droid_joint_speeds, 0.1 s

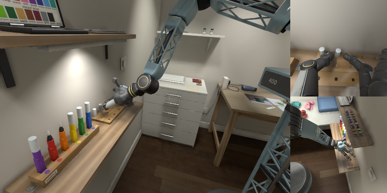R joints 44 67 30 108 8 -46 51, 834 -266 63, 79 -26 -56, -28 -96 6, 26, tips 0 -26 176, 30 124 157, 0 24 178, -30 125 157. Torso joints 693. Base. Camera 643 451 443, -3 -91 -41, -100 0 7

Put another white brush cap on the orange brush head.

[0.01, 0.06, -0.01, -0.13, -0.10, 0.14, -0.01, 0.82, 0.000, 0.000, 0.000, 0.000, 0.000, 0.000, 0.000, 0.000, 0.000, 0.000, 0.000, 0.000, -0.001, 0.000, 0.000, 0.00]
